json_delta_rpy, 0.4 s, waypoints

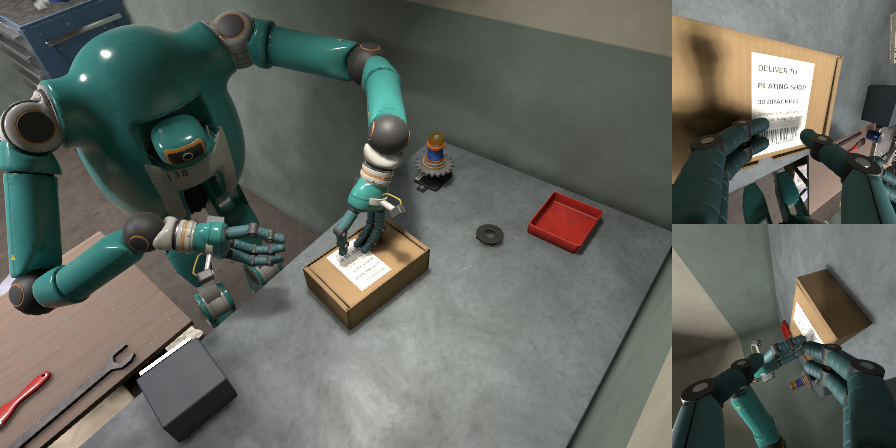R 502 -7 1012, 61 74 -27, -36 -5 -93, 43, tips 0 -31 145, 12 30 146, -12 30 147. L 555 129 944, 3 -47 -88, -1 -88 47, 33, tips 0 26 146, 12 -24 146, -12 -24 146. Base. Camera 1013 -211 1614, -57 38 -72, 64 76 -10

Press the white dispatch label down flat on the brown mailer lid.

{"right": {"position": {"x": 0.3, "y": 0.0, "z": 0.1}, "thumb": {"thumb_x": 0.0, "thumb_y": 0.4, "thumb_z": 0.0}, "index": {"index_x": 0.0, "index_y": -0.3, "index_z": -0.1}, "middle": {"middle_x": 0.0, "middle_y": -0.2, "middle_z": -0.1}}, "left": {"position": {"x": 3.2, "y": 25.9, "z": 26.9}, "rotation": {"roll": 0.9, "pitch": -0.5, "yaw": 0.4}, "grip": 0.28, "thumb": {"thumb_x": 0.0, "thumb_y": 0.1, "thumb_z": 0.0}, "index": {"index_x": 0.0, "index_y": -1.7, "index_z": 0.8}, "middle": {"middle_x": 0.0, "middle_y": -1.7, "middle_z": 0.8}}}
